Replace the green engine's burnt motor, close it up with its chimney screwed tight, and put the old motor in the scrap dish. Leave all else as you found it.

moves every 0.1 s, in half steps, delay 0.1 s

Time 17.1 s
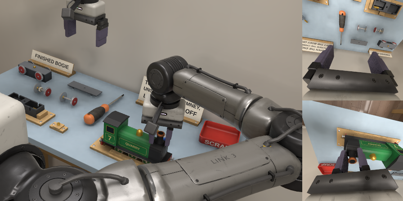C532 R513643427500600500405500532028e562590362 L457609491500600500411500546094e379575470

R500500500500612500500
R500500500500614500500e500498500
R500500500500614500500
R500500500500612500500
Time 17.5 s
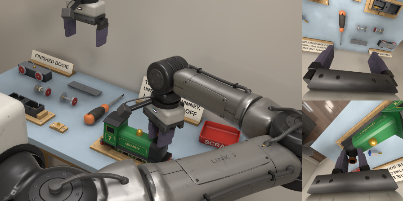C532 R513643427500600500462500592028e562589363 L457609491500600500411500546094e379575470

R500500500500614500500e500498500
R500500500500606500500
R500500500500566500500
R500500500500524500500
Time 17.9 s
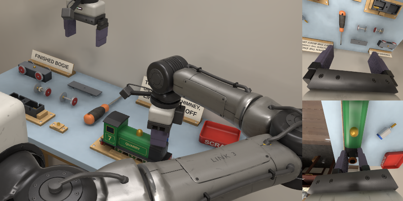C532 R513643427500600500538500592028e562589363 L457609491500600500411500546094e379575470

hold
hold
R500500500500500500472
hold
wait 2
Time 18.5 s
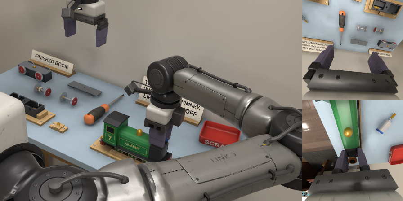C532 R513643427500600500543500590026e562589363 L457609491500600500411500546094e379575470

hold
hold
R500500500500492500500
R500500500500452500500
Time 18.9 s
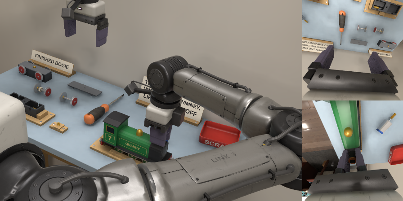C532 R513643427500600500541500591019e562589363 L457609491500600500411500546094e379575470

R500500500500410500500e500496500
R500500500500390500500
R500500500500388500500
R500500500500386500500e502500496
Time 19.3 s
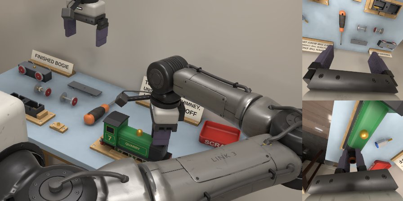C532 R513643427500600500467500595019e562590363 L457609491500600500411500546094e379575470

R500500500500386500500
R500500500500386500500
R500500500500388500500e500502500
R500500500500388500500
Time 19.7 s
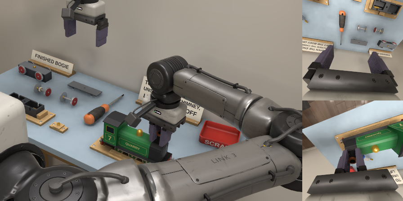C532 R513642427500600500407500537019e562590362 L457609491500600500411500546094e379575470

R500500500500386500500
R500500500500386500500e500500500
R500500500500386500500
R500500500500386500500
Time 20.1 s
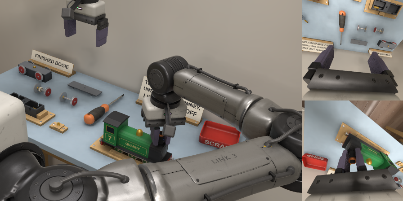C532 R513642427500600500411500455019e562590362 L457609491500600500411500546094e379574470

R500500500500386500500e498496502
R498500500500386500500
R498500500500386500500
R500500500500386500500
